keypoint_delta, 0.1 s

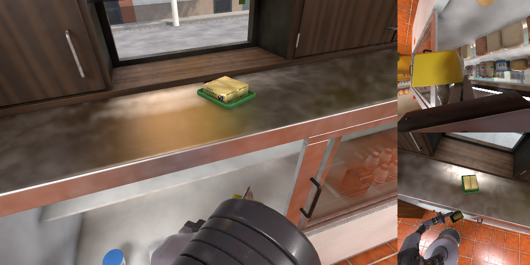R 38 551 372, 51 28 81, -86 19 47, 2. Camera 1525, -4 58 82, 100 6 0

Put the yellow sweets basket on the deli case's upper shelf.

R496501530465501521470499512
